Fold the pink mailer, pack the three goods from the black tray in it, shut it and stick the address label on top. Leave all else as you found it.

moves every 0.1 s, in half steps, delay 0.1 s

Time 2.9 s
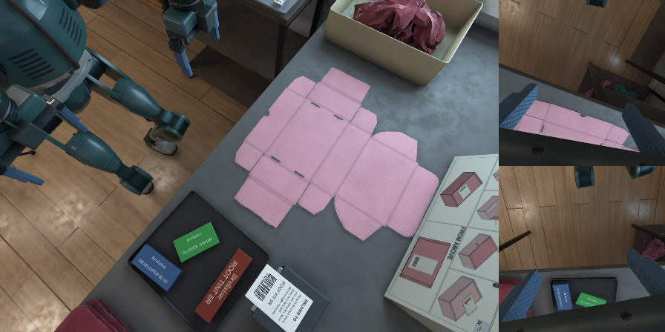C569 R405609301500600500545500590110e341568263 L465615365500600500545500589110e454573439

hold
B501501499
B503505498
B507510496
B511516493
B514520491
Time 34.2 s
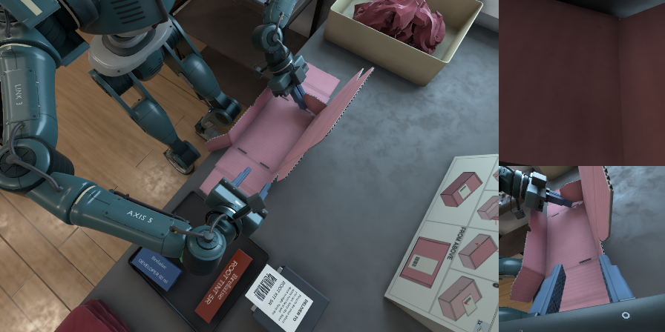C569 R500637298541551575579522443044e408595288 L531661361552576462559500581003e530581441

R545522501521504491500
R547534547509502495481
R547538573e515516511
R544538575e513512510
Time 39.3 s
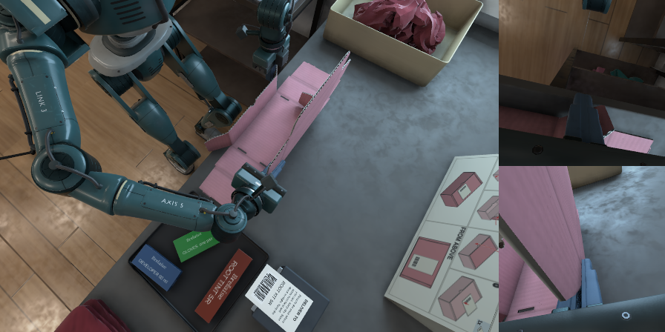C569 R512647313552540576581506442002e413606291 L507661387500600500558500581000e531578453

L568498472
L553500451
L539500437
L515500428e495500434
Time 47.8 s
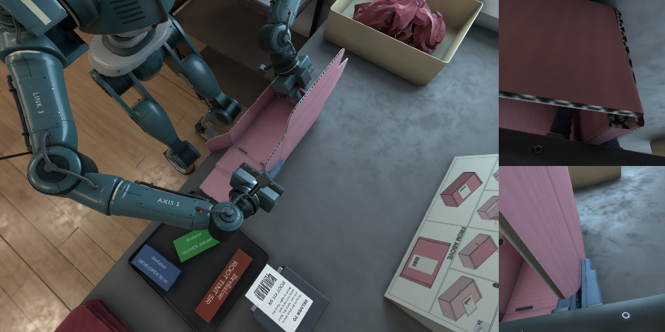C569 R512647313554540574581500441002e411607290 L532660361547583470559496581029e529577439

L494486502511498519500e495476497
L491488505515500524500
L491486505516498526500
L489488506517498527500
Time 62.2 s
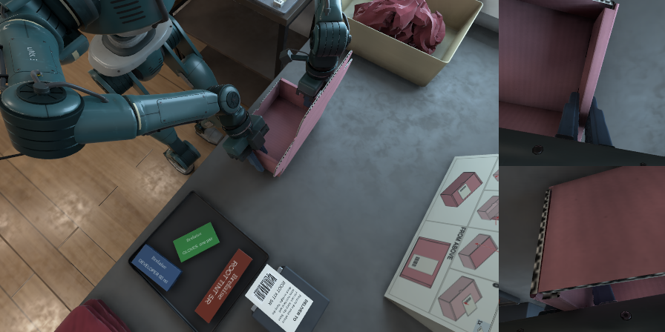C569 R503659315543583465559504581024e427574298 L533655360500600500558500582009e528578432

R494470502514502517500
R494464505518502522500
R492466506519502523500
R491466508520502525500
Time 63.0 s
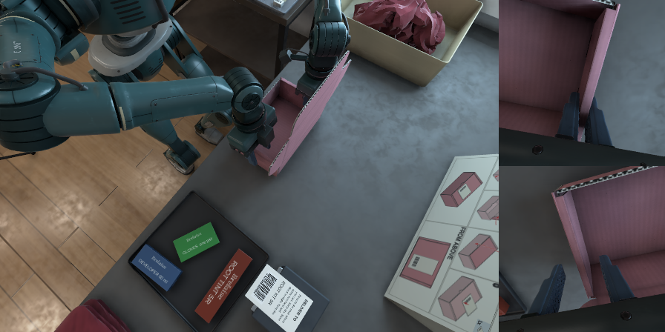C569 R499645318514598489559501581045e424568298 L532655360500600500559500580009e528578432

R491468508519500523500
R494482505513500515500
hold
hold
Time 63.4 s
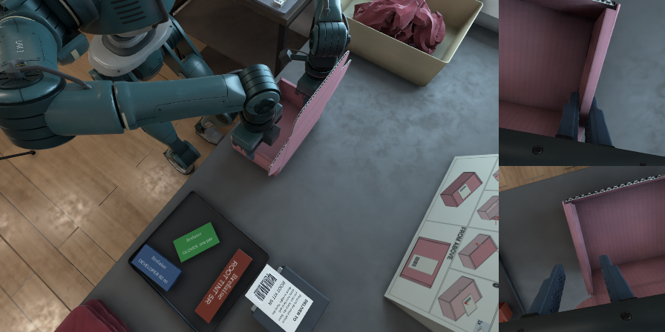C569 R498640319500600501559500581045e426569299 L532655360500600500559500580009e528578432

R500500500
R499500498 L500500500500500500519
R486496493
R473490486e473486489 L498498501500500500519
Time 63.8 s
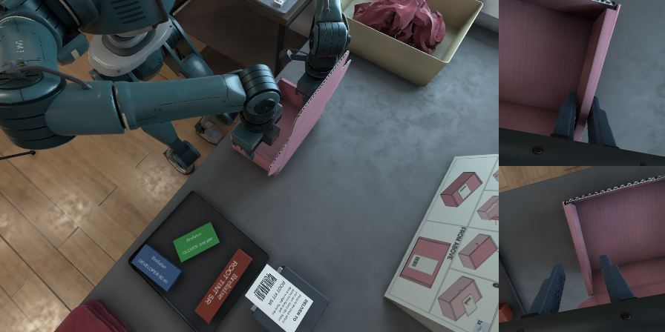C569 R497640319500600500559500581045e426569299 L532655360500600500559500580019e528578432

R465488482 L491486505
R466488481500502500500 L485472510
R466490481500508500500 L482468513
R468490480500514500500 L482468515
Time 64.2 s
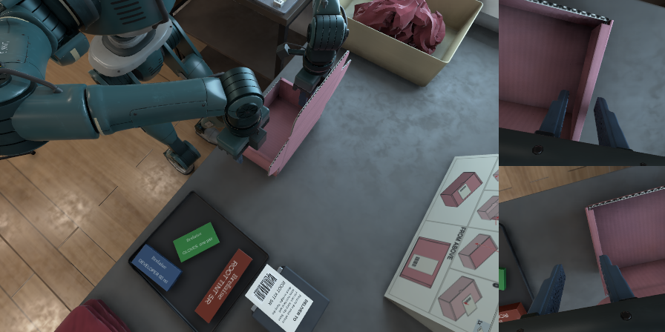C569 R489637315500600500561500579045e418566295 L529651362500600500559500580034e528576435

R471492477500524500500 L484468518e499474521
R473494473500534500500 L487470521500502500500
R473496470500536500500 L489472525494510499500
R474498469500536503532 L492474528489520499500
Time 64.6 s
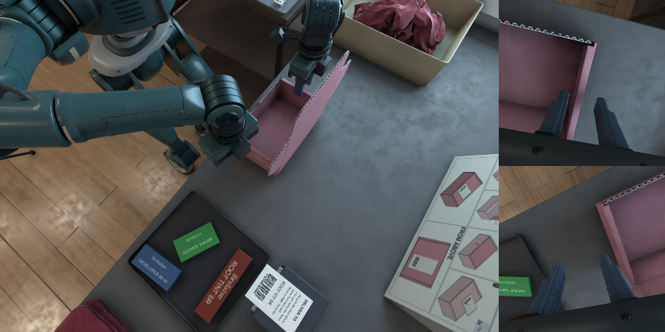C569 R484636310501600500575499566045e412565293 L527645366500600499561500580034e528572438

R479500468500538503500 L495476528486528499500
R480500467500538500500e476496494 L497478528483532498500
R481502464500536500500e478494495 L499480530483532498500
R482502466500536500500 L503478529483532498500
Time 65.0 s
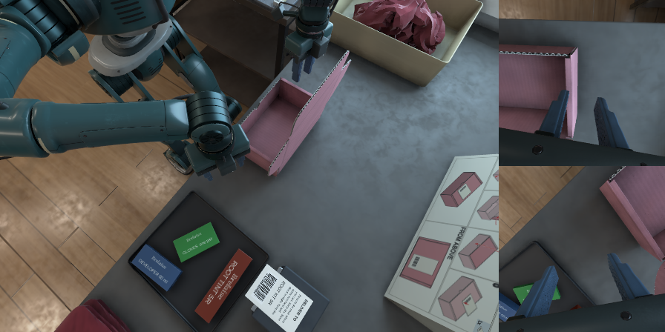C569 R479636301500600500592500540074e405564291 L526639373500599486578509562034e529571455

R485504466500536500500 L510476525483532498500
R483504464500536500500 L515474521482532497500
R483502464500536500500 L518474516483532498500
R483502464500538500500 L523474512483532498500
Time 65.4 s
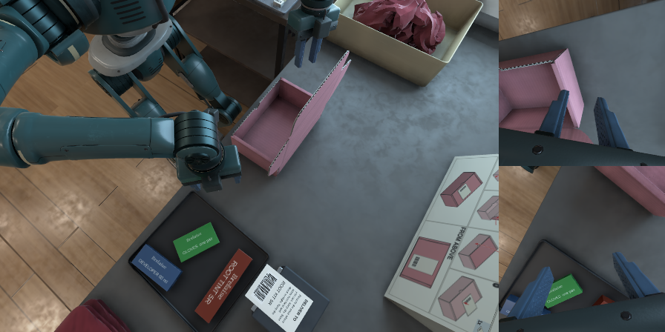C569 R475636295500600501599500516077e402565290 L528634377498597474589513543034e529572465

R483504464498536501500 L528476505483532498500
R483504464498536501500 L530476501482532497500e495506528
R483502464500536500500 L531476500482532497500
R483502464500538500500 L531476500482534497500
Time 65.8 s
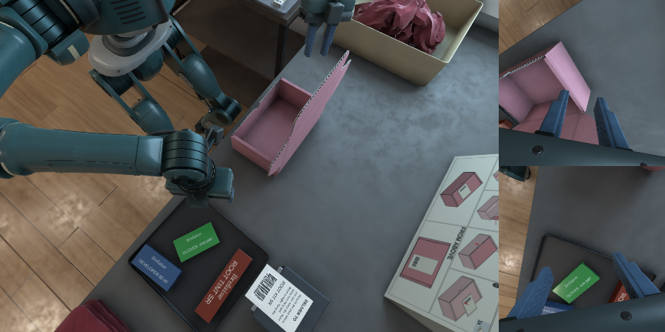C569 R472637287500600500599500489077e399566289 L534628378492593463597516518034e528575473

R483504464500536500500e484514493 L530476499483534498500
R483504464500536500500e484516493 L530476499483532498500
R482504463500538500500 L530476499482532497500
R485504466498536501500 L530476501482532497500
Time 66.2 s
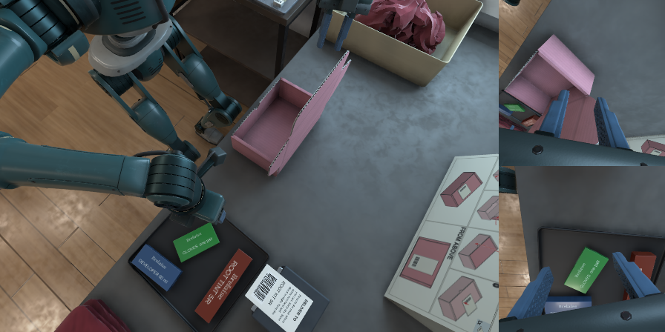C569 R468637279500600501592500461077e395568288 L541623378483587454598515491034e528578475

R485504466498536501500 L531476500482532497500
R483506464500536500500 L530476496482532497500
R483510464500536500500 L529478491483532498500
R486514467500536500500 L527480488485532497500
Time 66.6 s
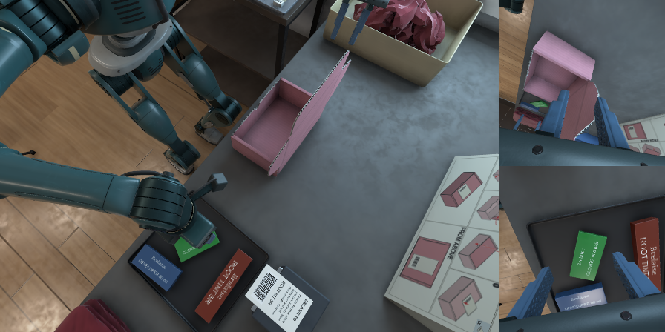C569 R465638271500600500578500438077e392569287 L547618378472581448594510466034e528581474

R487520472499538498500e489522493 L525484480483532496500
R489526478499538498500 L521488472482532497500
R494534487498536501500 L519494466487522497500
R497534497498532501500 L516500466494510499500
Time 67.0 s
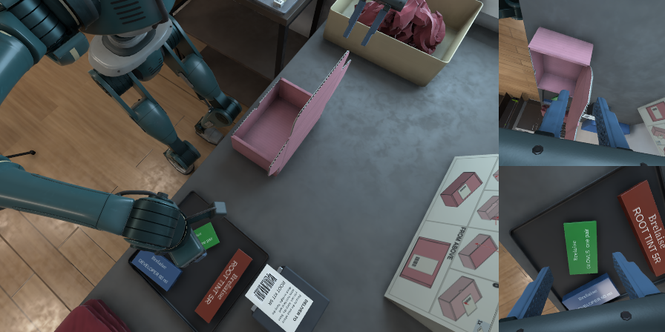C569 R462643266501600500557500418077e391573286 L553615373461575446583503444034e531583465

R500522500500520500500 L509500480
hold
hold
hold
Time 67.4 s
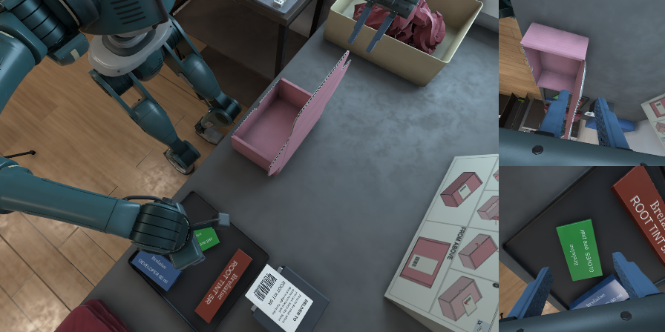C569 R462647266500600500547500412077e392575286 L554615369460574446582503442034e531583458

R497536500500500500496
R496568501
R497568500
R500546500
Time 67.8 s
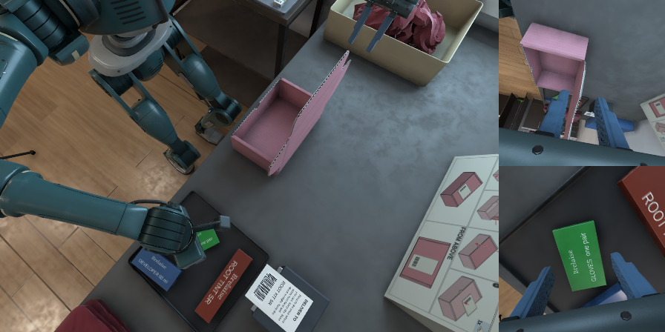C569 R462657266500600500547500411073e392578285 L554615369460574446582502443034e531583459

R500524500 L500500500
hold
R500500500500500500497
R500500500500500500496
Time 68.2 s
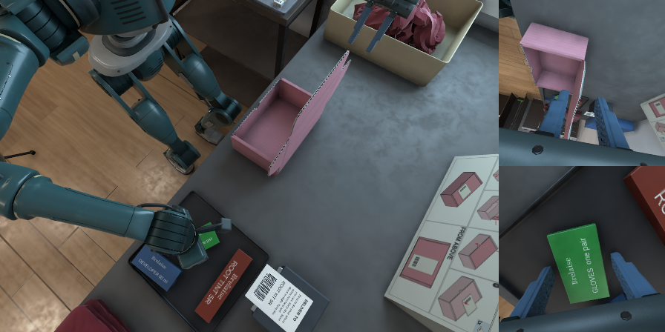C569 R462661266500600500547500411073e393580285 L554615369460574446582502443034e531583458

hold
R500500500500500500496
hold
R500500500500500500496
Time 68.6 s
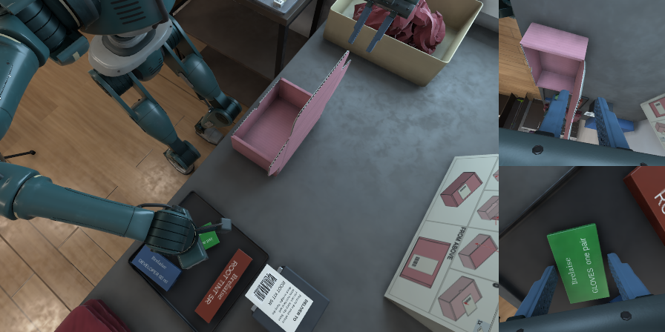C569 R462661266500600500547500411065e393581285 L554615369460574446582502443034e531583458

hold
R500500500500500500496
hold
R500500500500500500496
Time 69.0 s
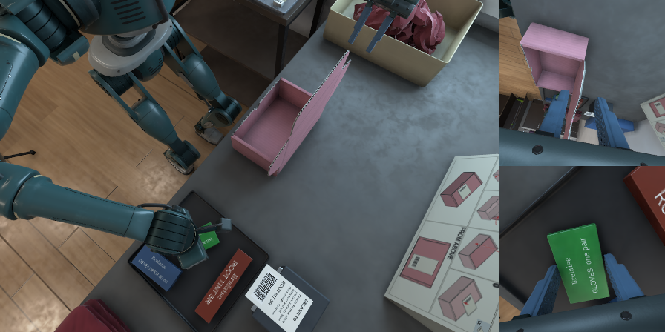C569 R462661266500600500546500411057e393581285 L554615369460574446582502443034e531583458

hold
R500500500500500500496
hold
R500492500
R500456500500500500506
R502424499e488466505
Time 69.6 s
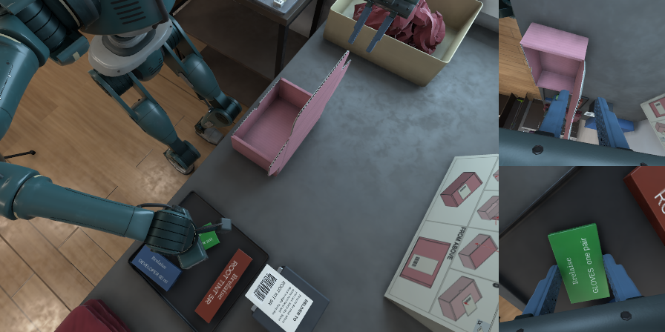C569 R462661266500600500547500411053e393580285 L554615369460574446582502443034e531583458

R500442500 Le500494500
hold
R500500500
hold
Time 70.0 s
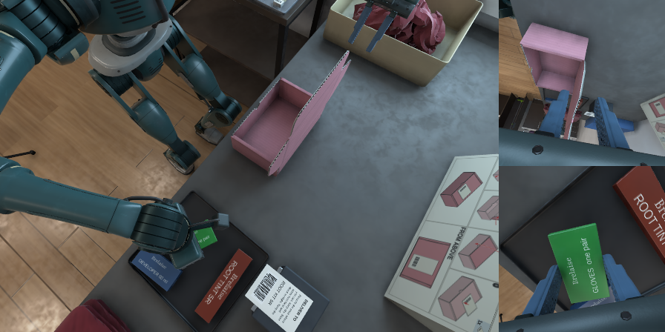C569 R462650266500600500547500411053e391575286 L554615369460574446582502443034e531582458

hold
hold
R500458500500498500500
R502416506500494500500
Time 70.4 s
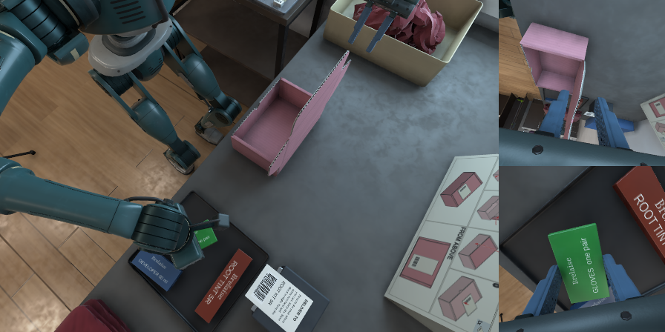C569 R462649266500600500547500412053e392575286 L554615369460574446582502443034e531583459

R514418535500490500500
R525446565500486500500
R535474583500486500500
R537496592500486500500
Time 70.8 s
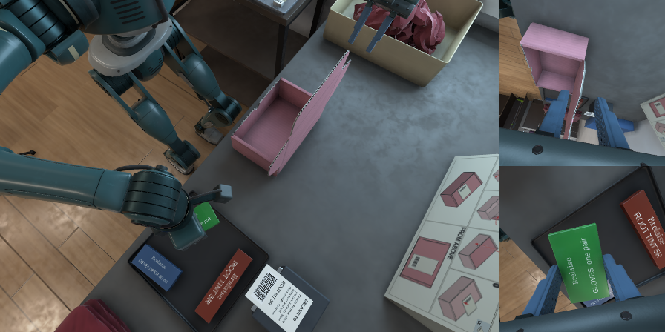C569 R465634275500600500554499416053e391570287 L554615369460574446582502443034e531583459

R538506596500484500500e536484509
R538508596503484500500e541482512
R539506595503486500500
R542506595500486500500
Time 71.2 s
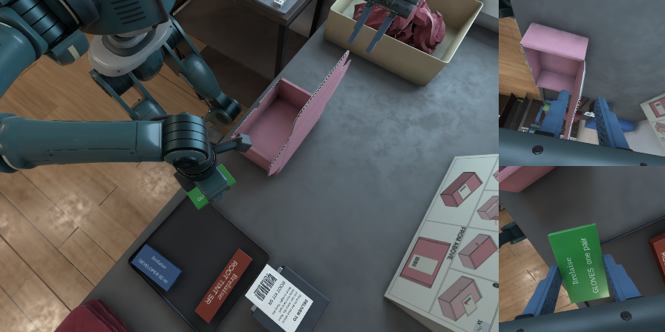C569 R475635298500600500564500423053e401566290 L554615369460574446582502443034e531583458

R548506593500484500500
R553506586502484499500
R559504581502486499500
R565502579500486500500e577496537
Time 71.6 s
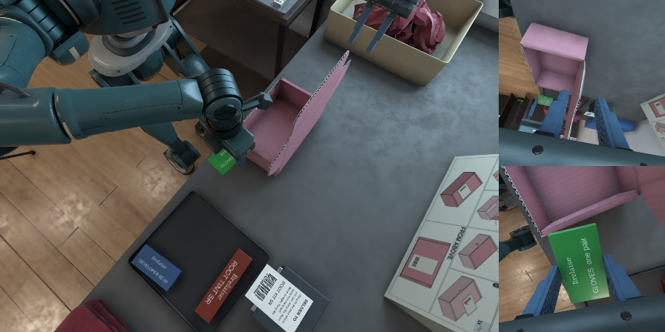C569 R486636318500600500572500431053e416565295 L554615369460574446582502443034e531583458

R568502579500484500500e581496545
R567504577500486497500e575502547
R567508577500488497500
R564518571500490500500
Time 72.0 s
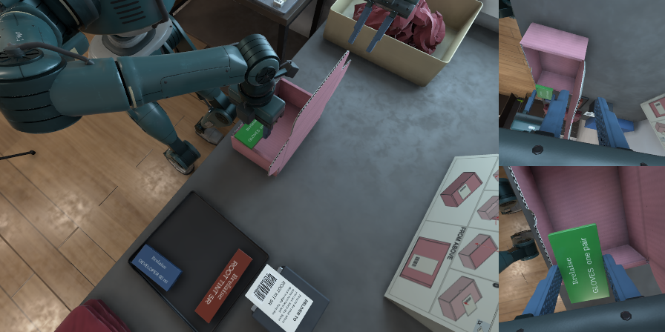C569 R499637333500600500579500438053e429565302 L554615369460574446582502443034e531583458

R554544559500494500500
R540570539
R522584518
R510580502
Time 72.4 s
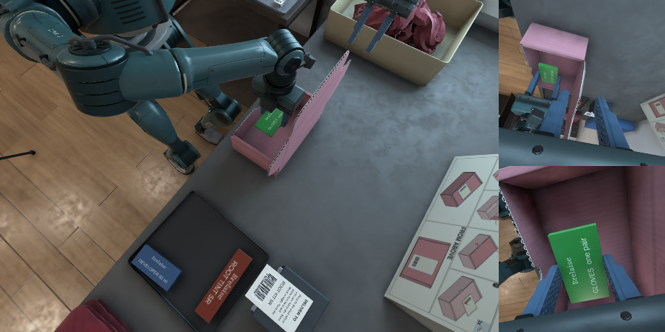C569 R509648344499600500581500441053e443571313 L554615369460574446582502443034e531583459

R503566497
R500546497500500500513
R502524499
R500508500
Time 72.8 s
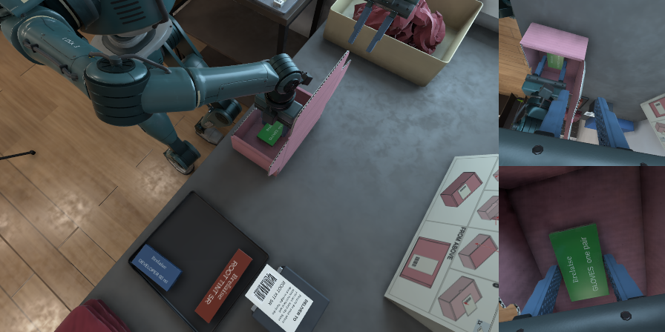C569 R510661344499600500581501441065e446580314 L554615369460574446582502443034e531583458

hold
R499492498
R498458501
R496420501e487450497
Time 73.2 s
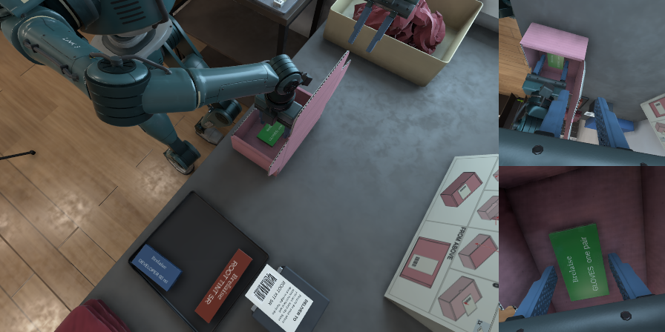C569 R510660344500600500581500441066e446580314 L554615369460574446582502443034e531583458

R488404495e475436492
R478408482500504500500e466446481
R460434461500516500500e452462464
R445460439500530500505e438468453
